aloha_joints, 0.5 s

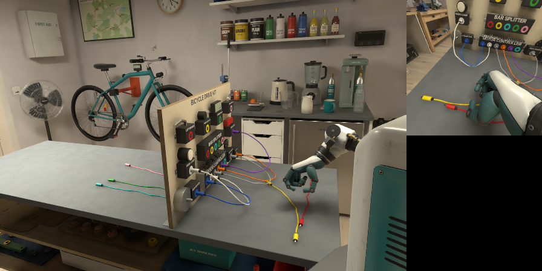R joints 14 54 93 91 -77 -10, 450 -374 76, -21 45 -87, 92 39 -2, 12, tips 17 28 106, 18 66 108, 6 44 74, -10 40 66, -22 40 60. Torso joints 359. Base. Camera -76 390 560, 78 -56 -29, -60 -80 -5
[0.249, 0.950, 1.624, 1.595, -1.345, -0.171, 0.12, 0.017, 0.028, 0.106, 0.018, 0.066, 0.108, 0.006, 0.044, 0.074, -0.010, 0.040, 0.066, -0.022, 0.040, 0.060, 0.359, 0.000, 0.000, 0.000]

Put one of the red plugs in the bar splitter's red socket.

[0.214, 0.974, 1.615, 1.664, -1.362, -0.296, 0.13, 0.017, 0.028, 0.106, 0.018, 0.066, 0.108, 0.007, 0.043, 0.074, -0.010, 0.040, 0.066, -0.022, 0.040, 0.060, 0.359, 0.000, 0.000, 0.000]
